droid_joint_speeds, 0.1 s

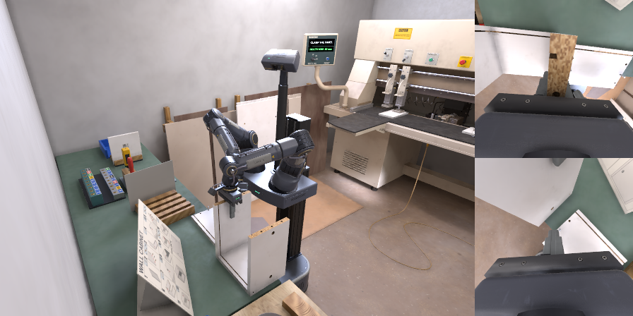R joints -25 60 36 88 -70 42 43, 439 229 153, 31 39 -87, 78 -63 0, 0. L joints 33 35 44 80 -45 79 17, 519 313 208, 0 0 -100, 2 -100 0, 18. Torso joints 577. Base. Camera 1049 1160 946, -50 -75 -43, -83 56 -1

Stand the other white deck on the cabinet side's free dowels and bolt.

[0.00, 0.00, 0.00, 0.01, -0.01, -0.01, 0.01, 1.00, 0.00, -0.01, 0.00, 0.00, 0.01, 0.00, 0.00, 0.67, 0.002, 0.000, 0.000, 0.00]
